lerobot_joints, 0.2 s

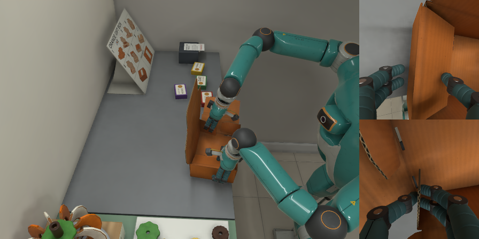R joints 102 44 -86 89 79 -80 -1, 558 -108 53, 24 -15 -96, 35 93 -5, 0, tips 0 -8 144, 12 7 146, -12 5 146. L joints 74 54 -51 101 -105 79 -35, 534 120 59, 23 -27 -94, -11 -96 25, 58, tips 0 44 146, 12 -30 146, -12 -32 146. Torso joints 461. Base. Camera 639 808 920, 4 -74 -67, -100 -5 0
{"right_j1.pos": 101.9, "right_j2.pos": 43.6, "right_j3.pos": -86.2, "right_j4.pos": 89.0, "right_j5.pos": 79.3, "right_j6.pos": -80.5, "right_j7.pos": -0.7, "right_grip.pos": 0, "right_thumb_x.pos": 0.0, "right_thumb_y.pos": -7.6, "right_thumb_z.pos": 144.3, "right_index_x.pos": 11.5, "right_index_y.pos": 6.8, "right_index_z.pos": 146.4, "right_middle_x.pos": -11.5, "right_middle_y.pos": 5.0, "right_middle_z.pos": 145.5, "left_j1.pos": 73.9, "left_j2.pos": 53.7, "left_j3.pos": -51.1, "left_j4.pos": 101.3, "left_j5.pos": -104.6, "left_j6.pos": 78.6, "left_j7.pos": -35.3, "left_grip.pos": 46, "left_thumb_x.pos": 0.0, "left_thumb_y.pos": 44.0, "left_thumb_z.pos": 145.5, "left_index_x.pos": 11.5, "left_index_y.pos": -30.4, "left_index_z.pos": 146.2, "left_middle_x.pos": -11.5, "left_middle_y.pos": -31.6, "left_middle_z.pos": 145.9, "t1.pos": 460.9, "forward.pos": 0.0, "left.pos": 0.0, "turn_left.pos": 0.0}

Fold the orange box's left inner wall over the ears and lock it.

{"right_j1.pos": 101.7, "right_j2.pos": 43.3, "right_j3.pos": -86.2, "right_j4.pos": 88.3, "right_j5.pos": 79.7, "right_j6.pos": -80.3, "right_j7.pos": -1.4, "right_grip.pos": 0, "right_thumb_x.pos": 0.0, "right_thumb_y.pos": 21.3, "right_thumb_z.pos": 125.2, "right_index_x.pos": 11.5, "right_index_y.pos": -22.1, "right_index_z.pos": 127.5, "right_middle_x.pos": -11.5, "right_middle_y.pos": -10.2, "right_middle_z.pos": 139.2, "left_j1.pos": 73.1, "left_j2.pos": 53.8, "left_j3.pos": -50.2, "left_j4.pos": 101.0, "left_j5.pos": -103.6, "left_j6.pos": 77.3, "left_j7.pos": -35.9, "left_grip.pos": 39, "left_thumb_x.pos": 0.0, "left_thumb_y.pos": 38.0, "left_thumb_z.pos": 145.5, "left_index_x.pos": 11.5, "left_index_y.pos": -26.4, "left_index_z.pos": 146.2, "left_middle_x.pos": -11.5, "left_middle_y.pos": -28.3, "left_middle_z.pos": 146.0, "t1.pos": 460.5, "forward.pos": -0.1, "left.pos": 0.1, "turn_left.pos": 0.0}
